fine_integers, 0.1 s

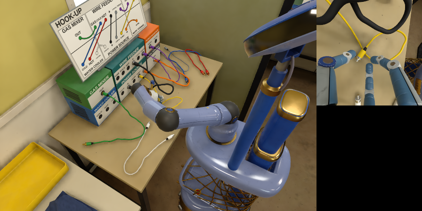R 468 -25 873, -14 -51 -85, -97 25 1, 29, tips 0 -43 147, 10 6 146, -10 6 147. Base. Camera -35 719 1911, 36 -53 -76, -85 -52 -4
46817,-2513,87340,16268,-20993,4614,2867,0,-4304,14693,1022,589,14635,-1039,636,14710,0,0,0

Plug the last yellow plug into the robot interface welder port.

46846,-2707,86515,15909,-21320,4513,2855,0,-4281,14689,1047,595,14645,-1036,666,14705,2,5,0
